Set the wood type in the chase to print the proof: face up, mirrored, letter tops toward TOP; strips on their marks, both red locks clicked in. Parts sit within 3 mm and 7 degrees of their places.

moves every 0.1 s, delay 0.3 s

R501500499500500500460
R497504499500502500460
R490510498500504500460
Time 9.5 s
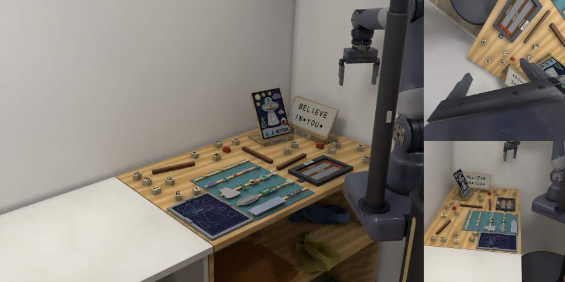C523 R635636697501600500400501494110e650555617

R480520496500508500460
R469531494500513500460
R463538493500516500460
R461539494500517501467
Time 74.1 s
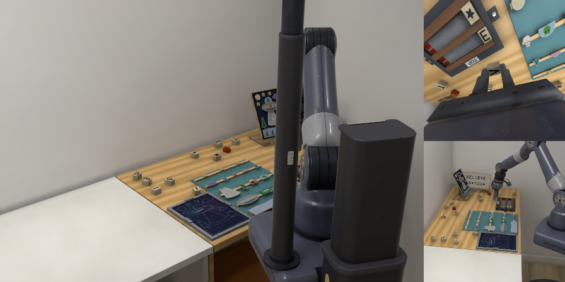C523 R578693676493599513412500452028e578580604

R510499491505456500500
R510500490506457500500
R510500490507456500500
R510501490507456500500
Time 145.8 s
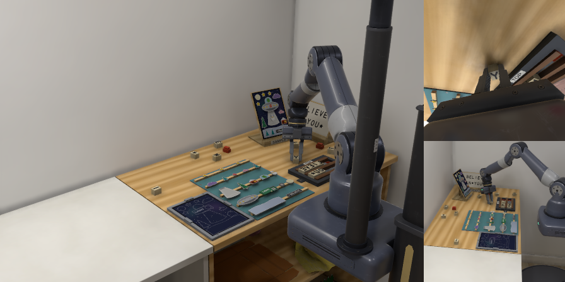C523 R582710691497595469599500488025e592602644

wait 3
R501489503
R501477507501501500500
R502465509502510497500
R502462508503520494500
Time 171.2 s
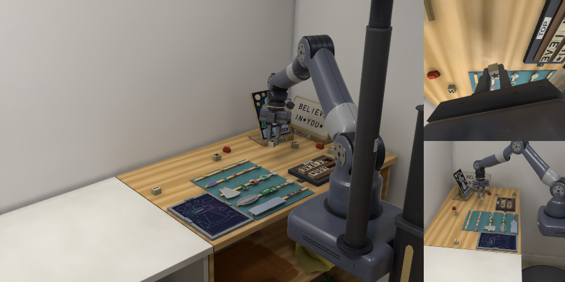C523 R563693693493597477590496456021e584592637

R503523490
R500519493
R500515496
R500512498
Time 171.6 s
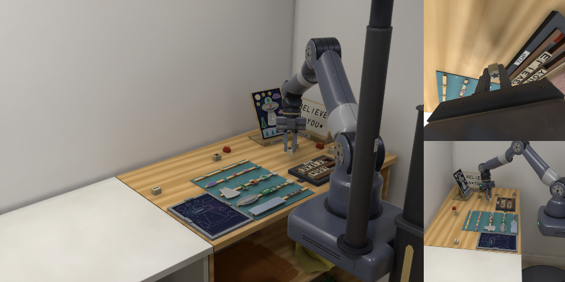C523 R576701689496595469599500488021e589595640

R500509499
R500506499
R500503499
hold
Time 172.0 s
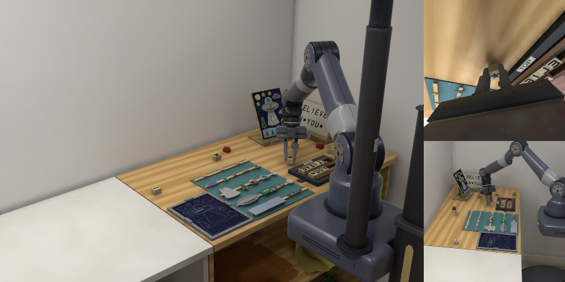C523 R576708687497595469599500488021e588598642

hold
R500500500500500500515
hold
hold
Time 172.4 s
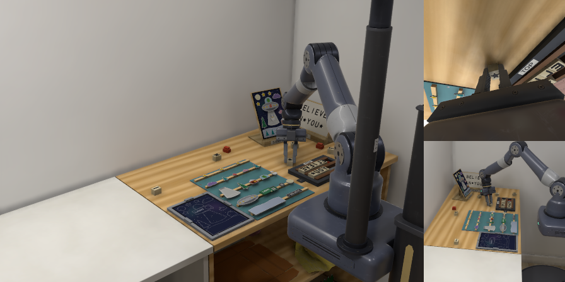C523 R576710687497595469599500488021e588599642

hold
R501498499
hold
hold
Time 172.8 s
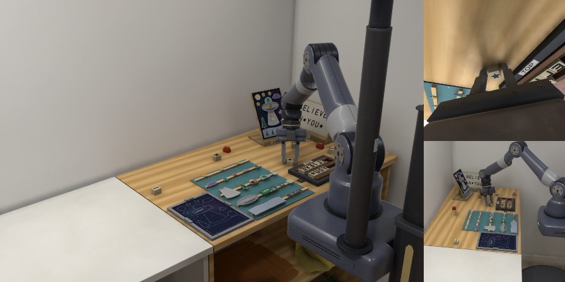C523 R575710687497595469599500488036e588599642

hold
hold
R500500499
hold
hold
R500499499
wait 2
R500489503
R501477506500501500500
R502466508502510497500
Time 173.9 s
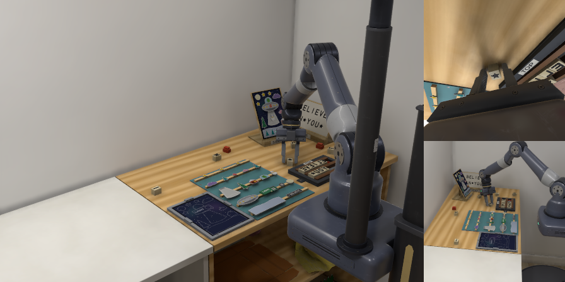C523 R575710687497595469599500488036e588599642

R502463509504520493500
R501471505505531491500
R500485499506538490500
R500494495507541490500
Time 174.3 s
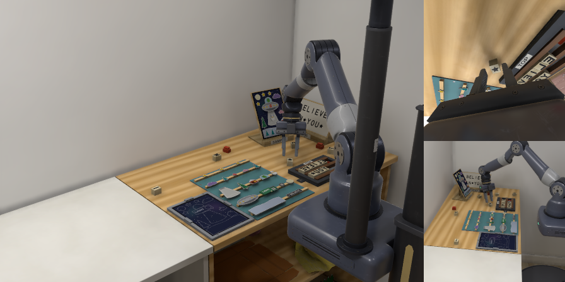C523 R576702689496595471598498482036e589595640

R500497495507542491500
R500499494507544492500
R500502494508543493500
R500505494508543495500
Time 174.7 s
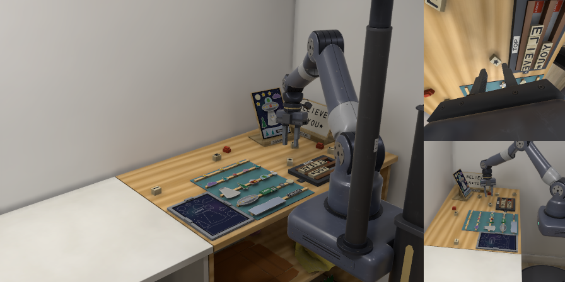C523 R576694690497598481575489435036e589586634

R501507494508542496500
R501512496505530498500
R500516497503517499500
R500512499501507500500
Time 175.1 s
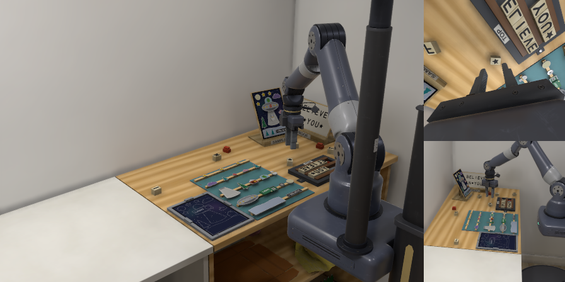C523 R576695688499600494519494402036e589581629

R500503499501502500500
hold
R501499499
hold
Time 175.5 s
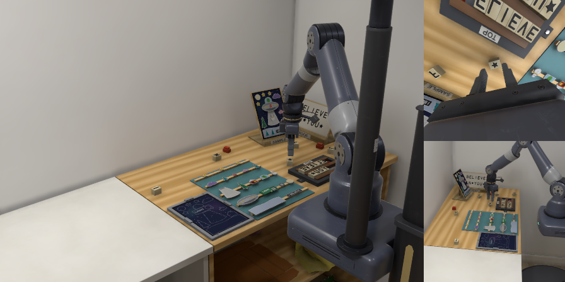C523 R576700687500600500489500401036e588581629

hold
R501508498
R502516497500499500500
R502518498
R501514499
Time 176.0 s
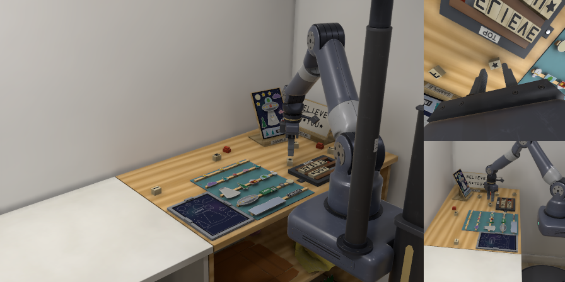C523 R576700687500600500488500401036e588581629

R501508499
hold
hold
R500499500
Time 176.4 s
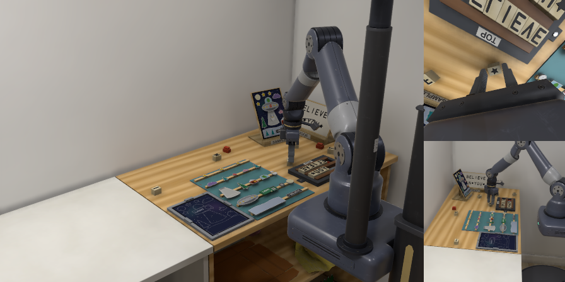C523 R576707686500600500489500401036e587585632

R500499500500500500485
hold
hold
hold
hold
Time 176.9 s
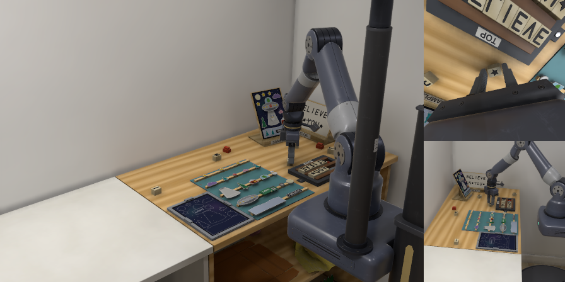C523 R576708686500600500489500401032e587585632

hold
R500489499
R503477498500498500500
R514467492498490499500
R528465485495480497500
R542477477492470496500
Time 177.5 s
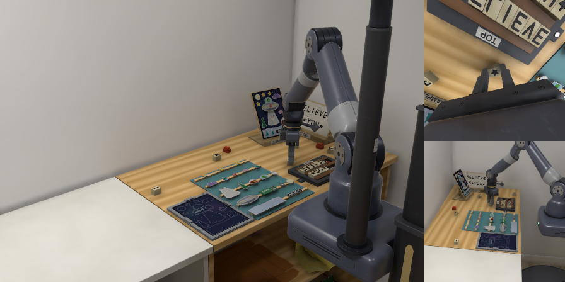C523 R576706686500600500489500401028e587584631

R553491472490463496500
R554501471488462497500
R550505473489465497500
R535511480492476498500
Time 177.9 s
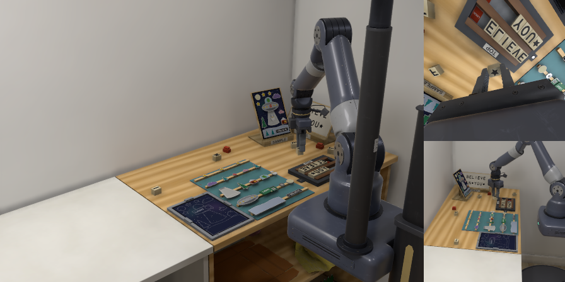C523 R587694680505600494517494402028e593576624

R518514488496488499500
R507510495
R502504498
R500501499500500500500
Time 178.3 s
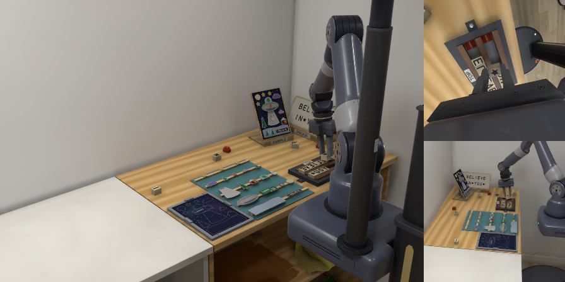C523 R607696669513598484560479423028e600575624

hold
hold
hold
R502499500
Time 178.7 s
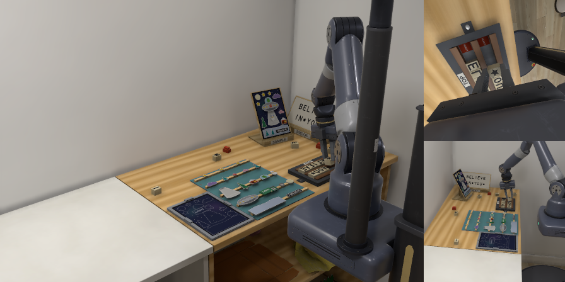C523 R609699668514597483562478425028e601576625

R503500500
R503505500
R501509500
R500509500
R500507500
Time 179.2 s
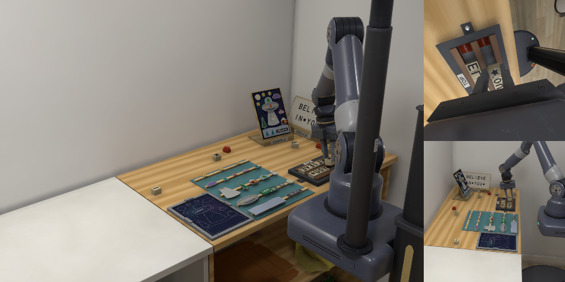C523 R609699668514597483562478425028e601576625

R499504501
R498501502501500500500
R498500502502500501500
R499500500503500502500
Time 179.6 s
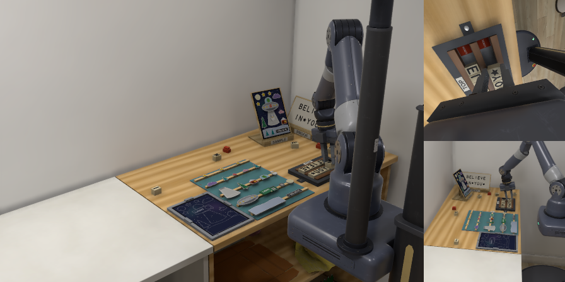C523 R610703668514597483562477425028e601578627

R500502499507500506500
R501504498510500509500
R501504497511501509500
R500505496509501507500
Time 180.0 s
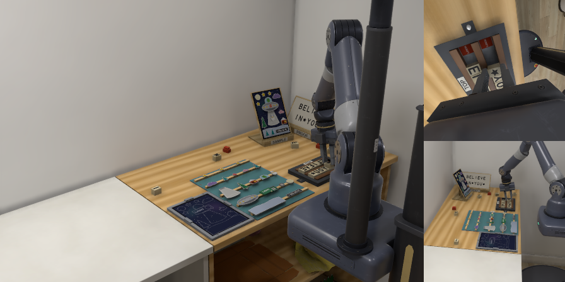C523 R609703669513598485563480425028e601578627

R499505496505500504500
R499505498
R499503499
hold
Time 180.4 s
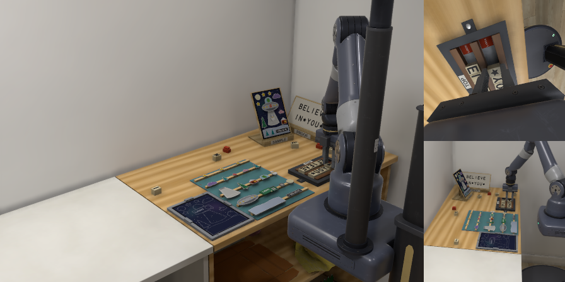C523 R609705668501600499563499423028e605575624

R500501499
hold
hold
R500500499
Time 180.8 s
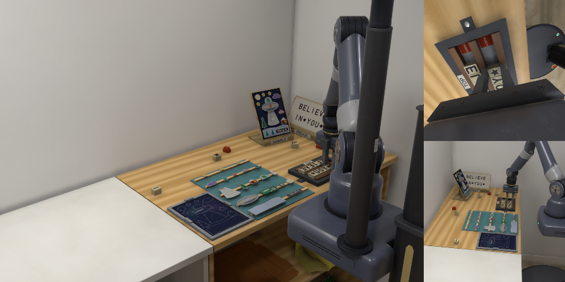C523 R609706668500600501564501423028e606575624

R500499499
hold
hold
hold
R500499500500500500510
R500499500500500500509
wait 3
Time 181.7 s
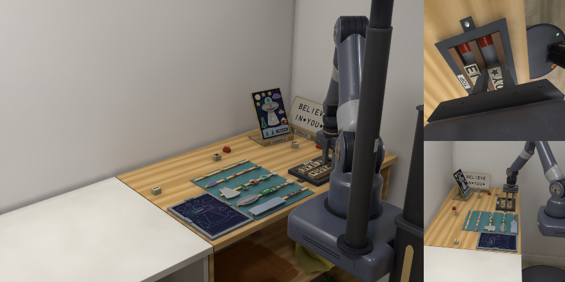C523 R609706668500600501564500423034e606575624

hold
R501489499
R502478500500503500500
R508472504500515500500
R515472508500529500500
R521481510500538500500
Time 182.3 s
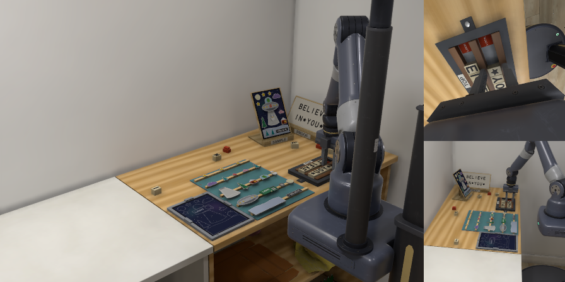C523 R609704668500600500564500423037e606574623

R523491511499543500500
R523498512499544500500
R523500512500544500500
R523500511500544500500
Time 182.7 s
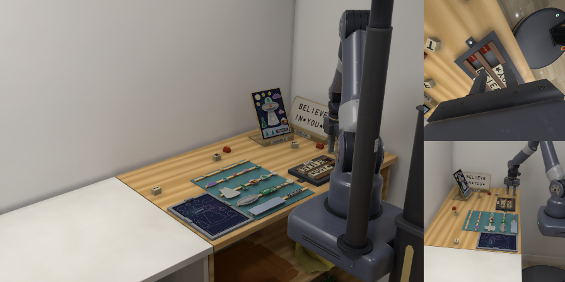C523 R615694670500600501531501405037e608570617

R523500511500544500500
R523500512500543500500
R522499512500543500500
R522500511500544500500
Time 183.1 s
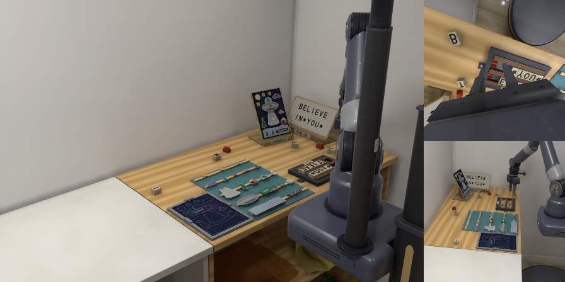C523 R625693675500600500466500406037e613573620

R523500511500544500500
R523500512499544500500
R523500512499543499500
R522504511500543499500
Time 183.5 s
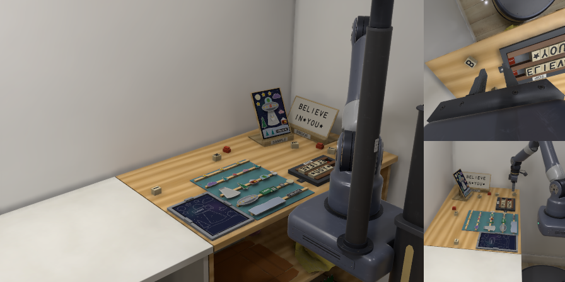C523 R635693681500600500416500446037e618576622

R521508510500541500500
R515514507500529500500
R508517504500515500500
R502511501501506500500
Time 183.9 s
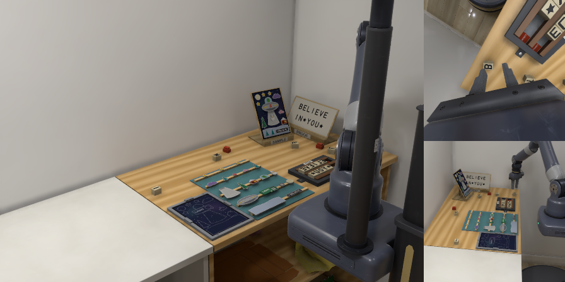C523 R645694686500600500400500509037e623580626

hold
hold
hold
hold
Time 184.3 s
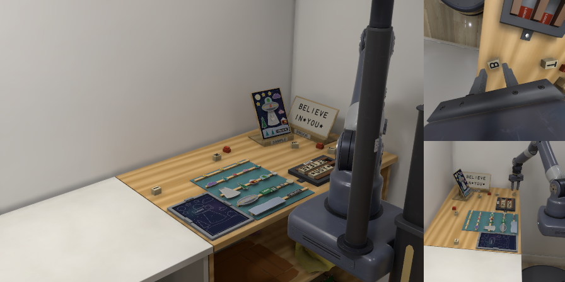C523 R649700688499600500407500537037e627585629

hold
R499500500
hold
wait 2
R500507499500498500500
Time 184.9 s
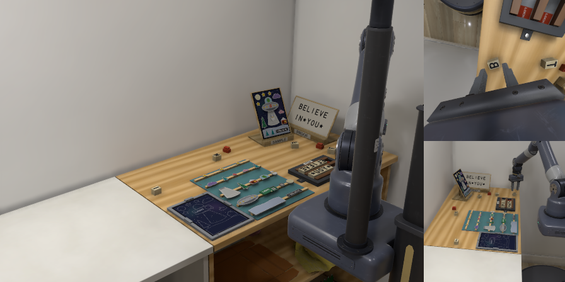C523 R649700688500600500407499537037e626585629

R500515499500497500500
R500518499
R500515499
R500508499
hold
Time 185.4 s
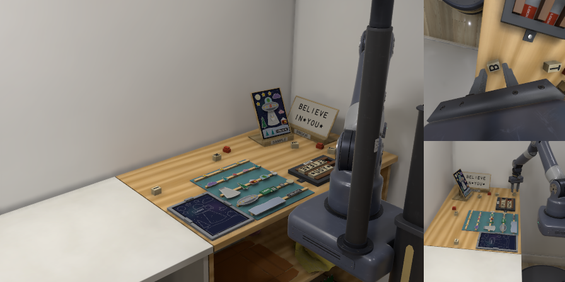C523 R649704688499600500406499535037e627587631

hold
R500499500500500499483
hold
R499500500500500500500
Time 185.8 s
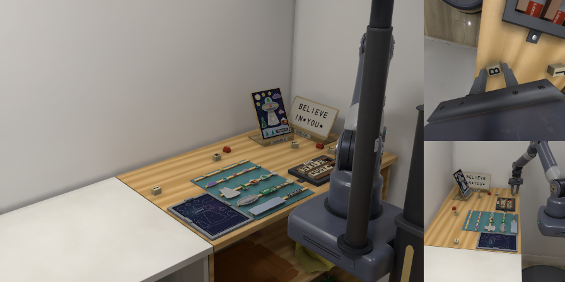C523 R649708688500600500406499535037e628589632

hold
R500500499
hold
hold
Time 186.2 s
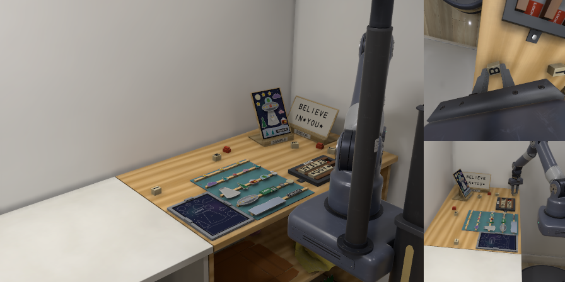C523 R649707688500600500406500535028e627589633

R500488499
R497476499500501500500
R483467497502507502500
R466466494504513504500
R450476491505519506500
R441492490506524508500
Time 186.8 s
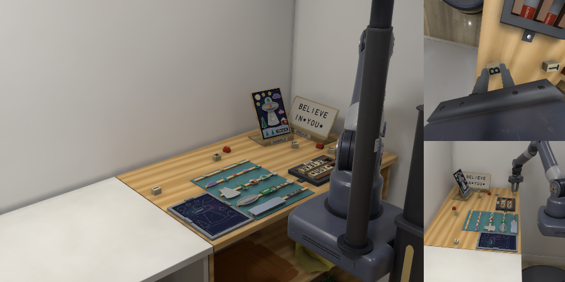C523 R648701688500600501407499536028e627586630

R439501490506525510500
R444504491505522510500
R460510495504515507500
R478514499502508504500
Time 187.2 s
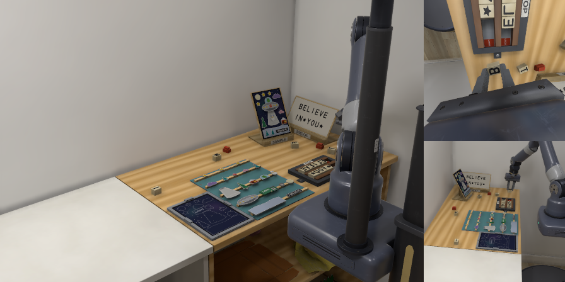C523 R626693685492599511423487562028e617575622

R491511501
hold
R500500500500500500500
hold
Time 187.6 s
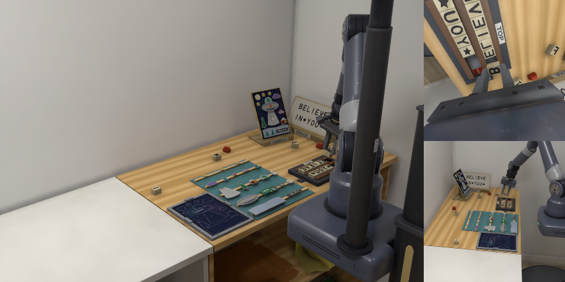C523 R611698683486597517438478575028e611574622

hold
R500505499499500501500
R499510498498500501500
R499510498
R500507499
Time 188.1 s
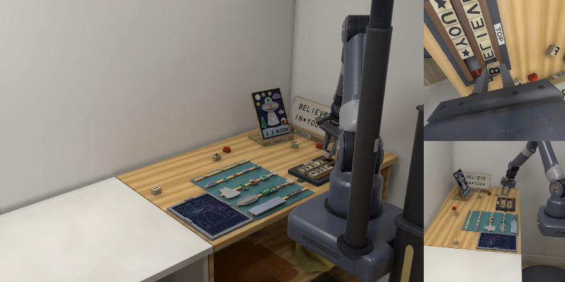C523 R610698683485597517438478575028e611574622

R501503498
R502501498
R501500498499500499500
R500501499497500498500
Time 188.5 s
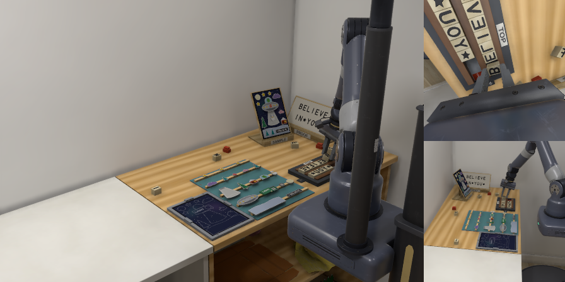C523 R610702683485598515438479576028e611577625

R499502500493499495500
R498504500490499492500
R497505500490500491500
R497505499492500492500
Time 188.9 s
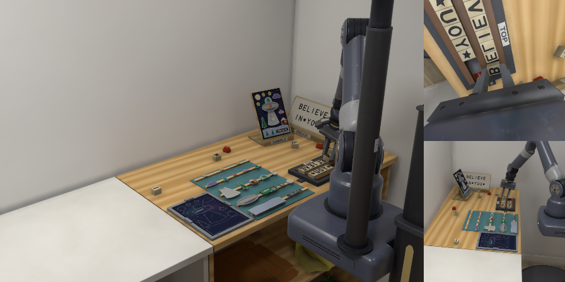C523 R611703682487598512438482576028e611577626

R498505499495500496500
R498505499
hold
hold
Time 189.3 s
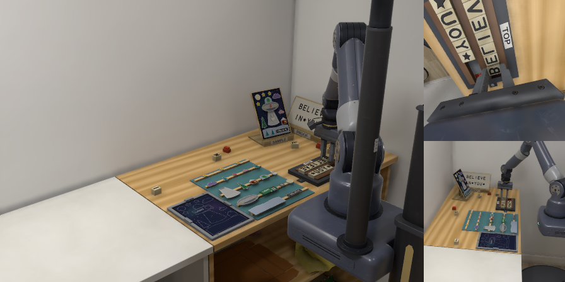C523 R610705683499600499436500577028e607581630

R500500499
R500499499
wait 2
R500499499500500500510
R500499499500500500509
hold
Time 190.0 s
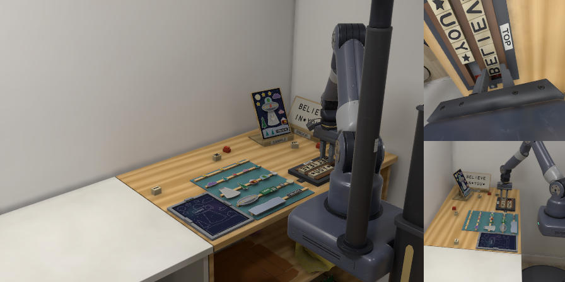C523 R609706682499600498436501577028e606582631

R500500500
hold
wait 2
R500489499
R497477500500499500500
